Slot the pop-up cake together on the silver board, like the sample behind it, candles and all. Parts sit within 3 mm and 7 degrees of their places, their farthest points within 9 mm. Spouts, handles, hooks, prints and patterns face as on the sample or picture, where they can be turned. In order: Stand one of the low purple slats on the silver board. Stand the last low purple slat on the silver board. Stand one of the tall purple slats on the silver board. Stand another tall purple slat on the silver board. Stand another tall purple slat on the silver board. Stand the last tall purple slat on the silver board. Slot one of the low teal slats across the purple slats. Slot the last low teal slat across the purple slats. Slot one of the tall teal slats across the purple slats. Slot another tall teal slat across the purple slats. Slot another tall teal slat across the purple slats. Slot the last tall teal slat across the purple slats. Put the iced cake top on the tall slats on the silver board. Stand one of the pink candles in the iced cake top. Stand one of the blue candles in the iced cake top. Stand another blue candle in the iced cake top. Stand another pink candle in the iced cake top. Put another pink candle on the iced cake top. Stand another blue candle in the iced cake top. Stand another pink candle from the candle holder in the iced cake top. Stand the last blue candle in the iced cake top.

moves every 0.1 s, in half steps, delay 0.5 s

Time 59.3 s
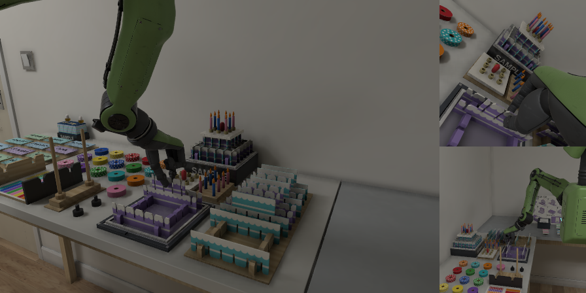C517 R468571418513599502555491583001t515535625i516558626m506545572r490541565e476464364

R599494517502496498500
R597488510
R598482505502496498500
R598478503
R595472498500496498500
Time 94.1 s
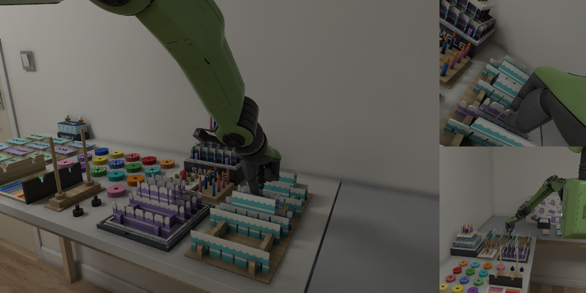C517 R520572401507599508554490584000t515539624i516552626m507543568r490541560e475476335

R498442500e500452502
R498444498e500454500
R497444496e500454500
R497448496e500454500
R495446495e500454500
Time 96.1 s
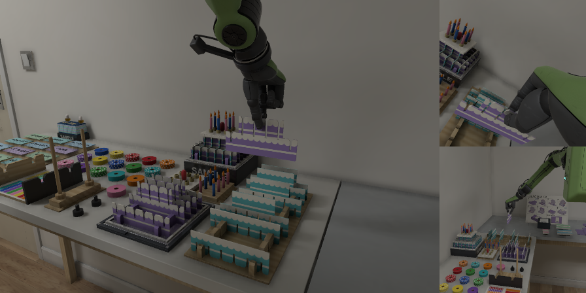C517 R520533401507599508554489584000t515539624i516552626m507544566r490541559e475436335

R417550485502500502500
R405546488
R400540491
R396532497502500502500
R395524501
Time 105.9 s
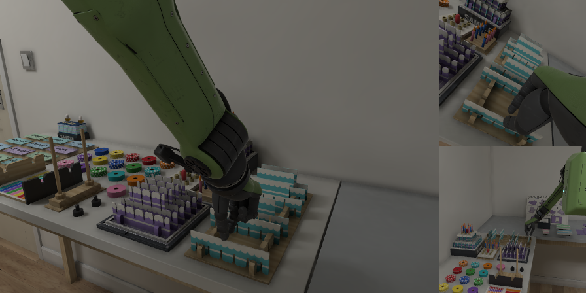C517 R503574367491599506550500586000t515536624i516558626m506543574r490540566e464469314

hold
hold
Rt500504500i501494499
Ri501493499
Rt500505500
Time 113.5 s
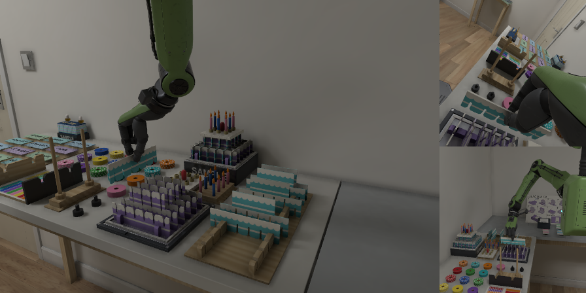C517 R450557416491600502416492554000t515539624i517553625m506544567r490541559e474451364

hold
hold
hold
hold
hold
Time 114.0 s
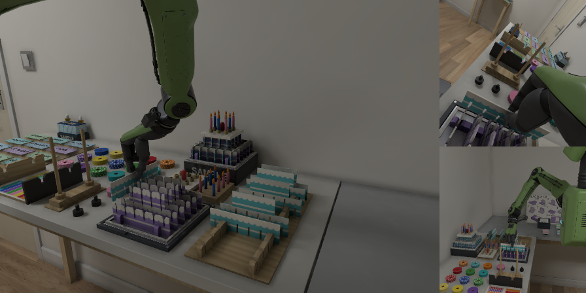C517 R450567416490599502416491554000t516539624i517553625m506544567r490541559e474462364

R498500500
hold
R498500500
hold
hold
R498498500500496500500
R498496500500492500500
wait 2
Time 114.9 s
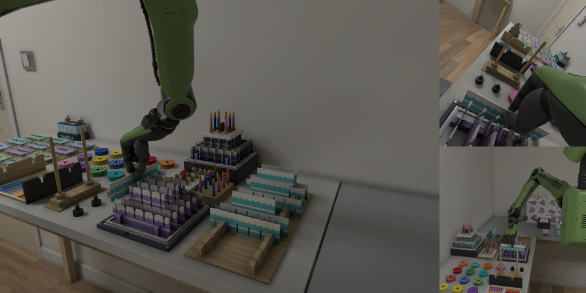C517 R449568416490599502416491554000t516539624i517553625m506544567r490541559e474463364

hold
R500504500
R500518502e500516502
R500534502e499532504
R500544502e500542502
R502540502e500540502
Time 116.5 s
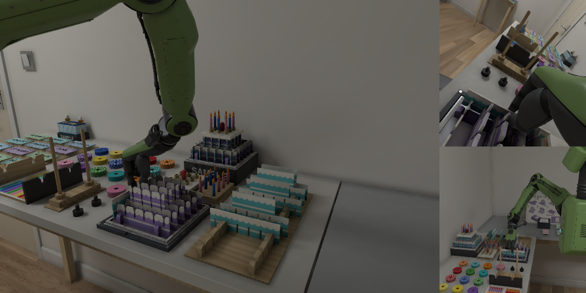C517 R449577416490600501415491551000t516539624i517553625m506544567r490541559e474472365

R500522502e500518502
hold
R500502500
hold
hold
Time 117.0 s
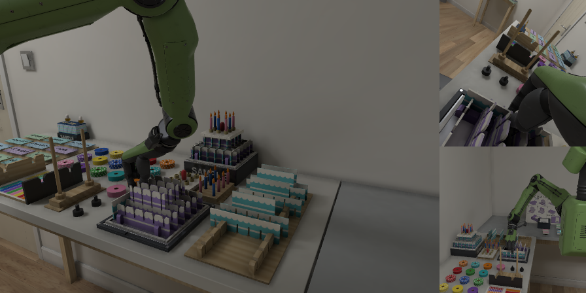C517 R449578416490600501415491551000t516539624i517552625m506544567r490541559e474473365

hold
R500500500
hold
hold
hold
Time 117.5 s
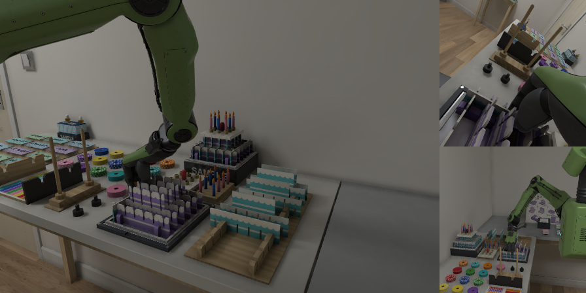C517 R449580416490600501415491551000t516539624i517552625m506544567r490541559e474476365

hold
Rt500503499i500497499
Rt500499500i500501500
Rt500498500i500502500
Rt500497500i500503500
Rt500497500
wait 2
Rt500498500
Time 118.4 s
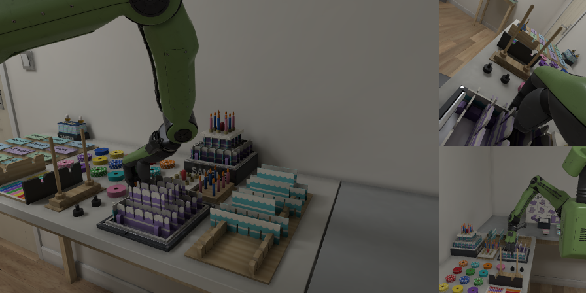C517 R449580416490599501415491551000t516538625i516553625m506544567r490541559e474476365

R500496500
R500488500t500498501e500488500
R500476500t500500501i500501500m500500502r500499502e500474500
R498462500t499501500i499502500m500499504r500499504e500464500
R498450500r500499505e500454500
R500442498m500499504r500500504e500450500
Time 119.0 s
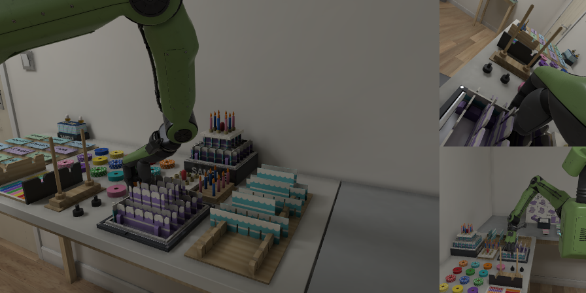C517 R449580417490599501415491551000t516536624i516556625m506544567r490541559e474476365

R500444498m500500502r500500503e500452500
R500448498m500500502e500452500
R498452498m500501502e500454500
R501450496e500454500
R501452496e500454500
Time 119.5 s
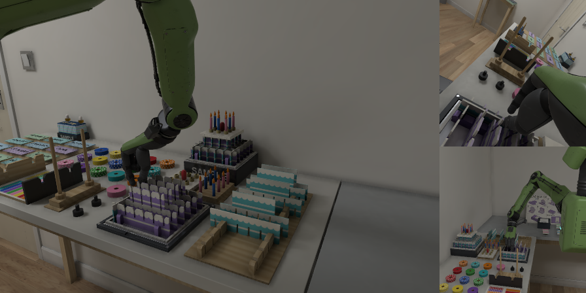C517 R449571417490599501415490551000t515535625i516557625m506543571r490540563e474468365

R501450496e500454500
R498450498e500452500
R498450498e500454500
R498450498e500454500
R501450496e500454500
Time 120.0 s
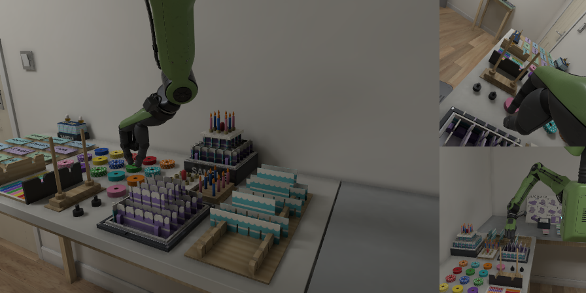C517 R449558417489599501414490551000t515536624i516558625m506544574r490540566e474456365

R501452496e500454500
R501460496e500458500
R498472498e502466500
R498486498e500482500
hold
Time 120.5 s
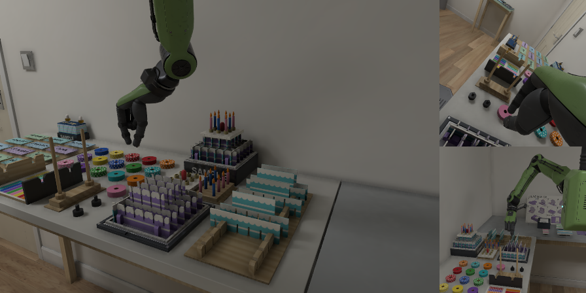C517 R449546417489599501415490551000t515536624i516558625m506544574r490540566e474443365

hold
R525504507502514498500
R551508513506528497500
R565512510508536497500
R566514504508536497500
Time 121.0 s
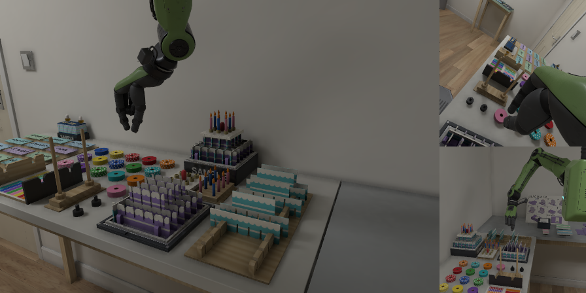C517 R449538416490599501415491551000t515536624i516558625m506544574r490540566e474434365

R566516502506536497500
R566516500506536497500
R565516496506538499500
R566518490506538499500
R565520484506536499500
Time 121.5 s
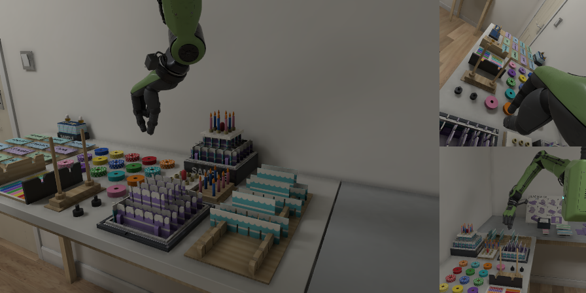C517 R459540418493599507426490566000t515536624i516558626m506544574r490540566e475438358

R563522480506536501500
R561524478506538501500
R560524475504538502500
R556526471504538502500
R555530467504538502500
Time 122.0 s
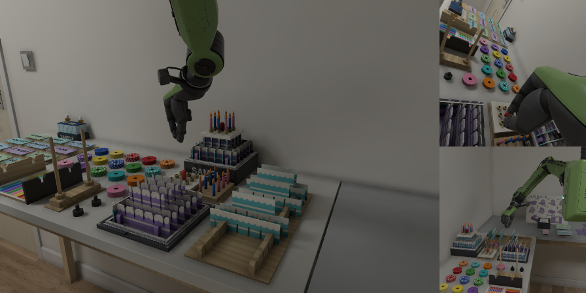C517 R477545417498599514452486586000t515536624i516558626m506544574r490540566e476446345

R551532462504536502500
R550534458503536504500
R546536455503538504500
R542538453503538504500
R537542450503536506500
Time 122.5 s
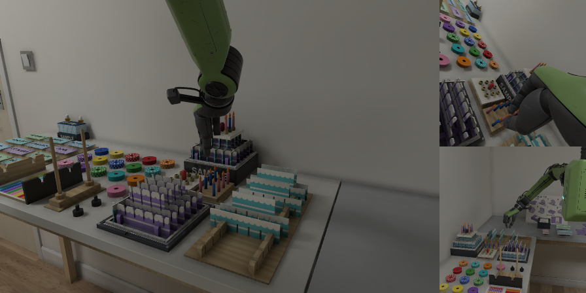C517 R493551410501598519484482597000t515536624i516558625m506544574r490540566e474457334

R533544448501536506500
R529548447501538506500
R525550449503536504500
R515550460504528499500
R505548474505520495500
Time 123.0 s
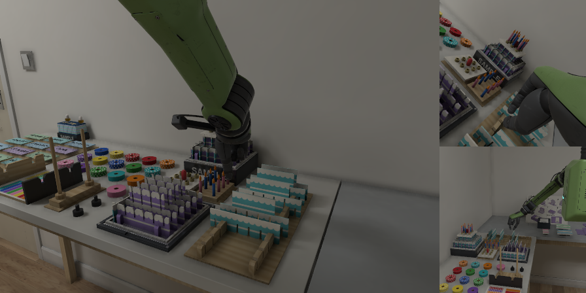C517 R505560399504598521517479596000t515536624i516558626m506544574r490540566e470469323

R499530490503512494500
R500512498
hold
hold
hold
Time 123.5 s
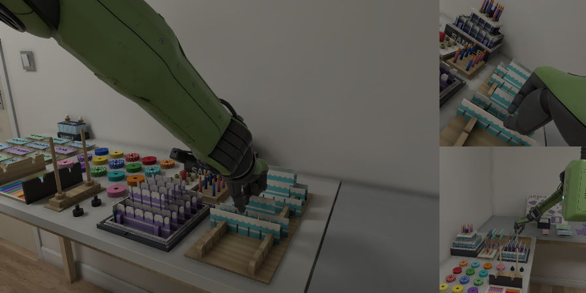C517 R511573387507597523545476586000t515536624i516558626m506544574r490540566e463482315

hold
Rt505509498i502507500m499498493r500498495
hold
Ri503507500m499498494r500498495
Ri504507500m500498495r500499497
Ri503507500
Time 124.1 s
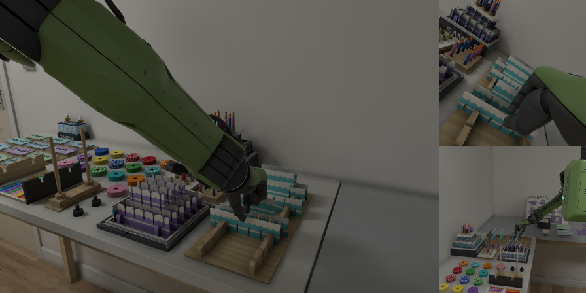C517 R511576386510597523548475584000t515536624i516558625m506544574r490540566e459488314

Rm500499498
hold
hold
hold
hold
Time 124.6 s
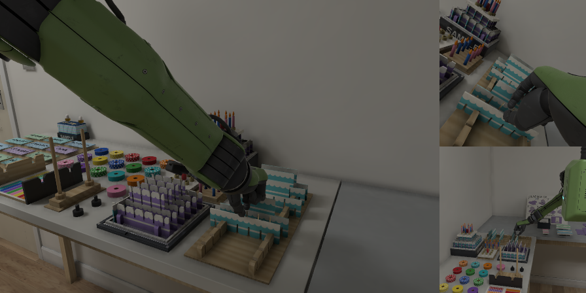C517 R511576386510597523548475584000t520544623i520568625m506541565r490538559e459488314

R498514500504502497500
R498528500507502493500
R496532499507504493500
R498526500505504495500
hold
R500506500
hold
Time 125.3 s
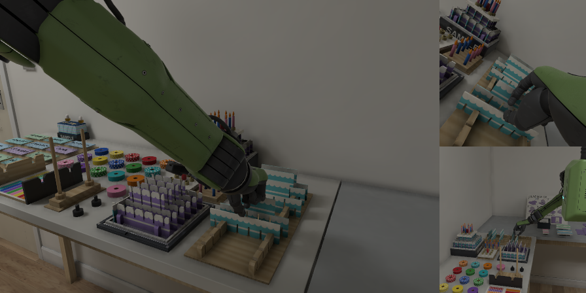C517 R511576386511596524548474584000t520544622i521571625m506540564r490538559e458489313

hold
Rt502508497i500493500
Ri501494501
Ri501494501
Rt501505498i500494500
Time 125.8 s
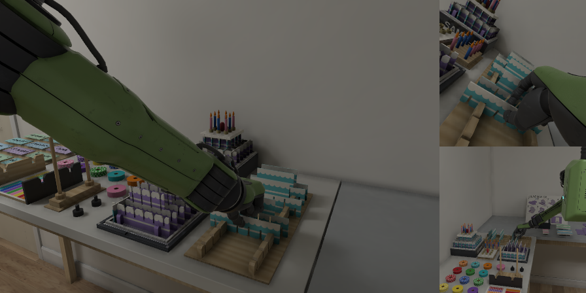C517 R511582386515595527549469582000t520544622i521571625m506540564r490538559e454498313

Rt501506496i500494500
Rt501508495i499494500
Rt501509494i499494500
Rt501510494i499493499
Rt500509495i499491498
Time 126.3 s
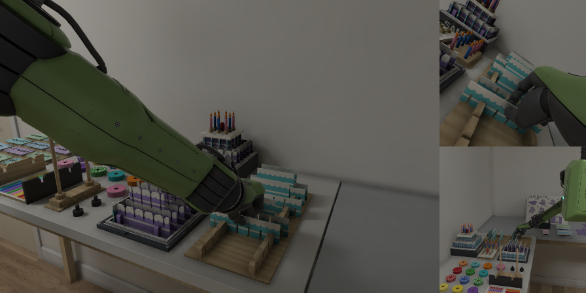C517 R511582386515595527549469582000t521550621i522565626m506540564r490538559e454498313

Rt500509497
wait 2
R500498502
R500490502e500490500
R500474502e500474500
R500456502e502458500
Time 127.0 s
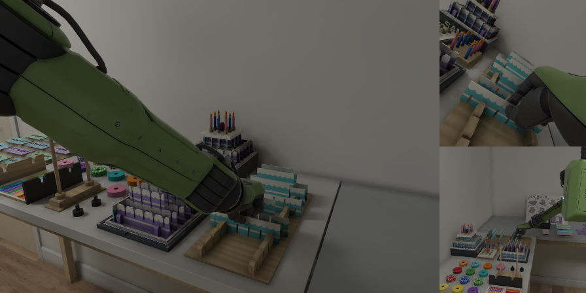C517 R511582386515595527549469582000t521551620i521562628m506540564r490538559e453498313

R498448502e502450500
R498452500e500454500
R498466498e498466500
R500484498
hold
hold
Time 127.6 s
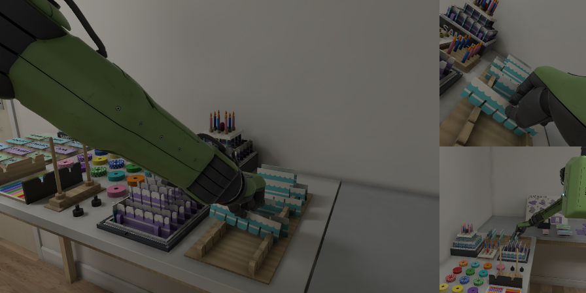C517 R511577386515595527549469582000t521552620i521563628m506540564r490538559e454493313

hold
hold
R501476508501486494500
R504454515499472490500
R504444517499464490500
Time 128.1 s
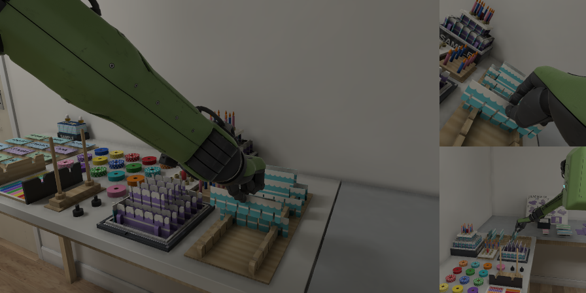C517 R511570386515595527549469582000t521552620i521563628m506540564r490538559e454485313

R500448518499462492500
R495448520499462492500
R492448519499464492500
R488448519499464494500
R486452518499462494500
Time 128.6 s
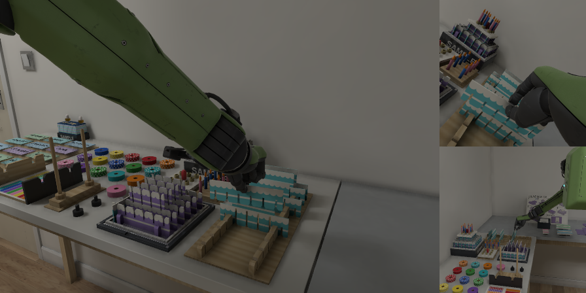C517 R512564388516594529536467587000t521552620i521563628m506540564r490538559e456482314

R481454520499462496500
R480456518499462496500
R476454517498462498500
R474456515498464498500
R472458515496464498500
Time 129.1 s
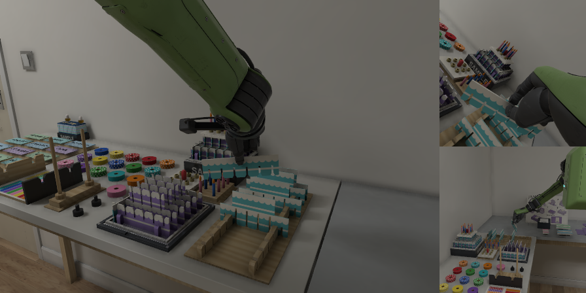C517 R510550393512594533503467594000t521552620i521563628m506540564r490538559e464468317

R468460514496462499500
R466462514496462501500
R466462512498462504500
R466462510498462504500
R465464508496462503500
